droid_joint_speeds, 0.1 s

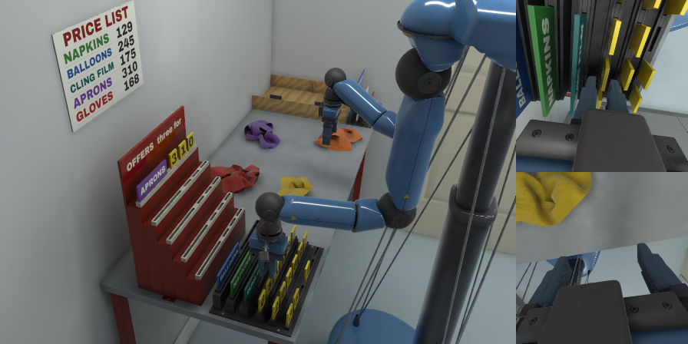R joints 24 -4 118 0 -114 -23, 370 -342 212, 0 0 -100, 0 -100 0, 94. L joints 18 -6 102 0 -96 -108, 383 316 113, 0 1 -100, -100 0 0, 18. Torso joints 845. Base. Camera 66 1286 1097, 28 -79 -54, -94 -34 1

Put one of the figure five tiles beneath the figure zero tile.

[0.01, -0.01, 0.01, 0.00, 0.00, 0.00, 0.00, -0.02, -0.02, -0.03, 0.00, 0.05, 0.02, 0.81, 0.000, 0.000, 0.000, 0.00]
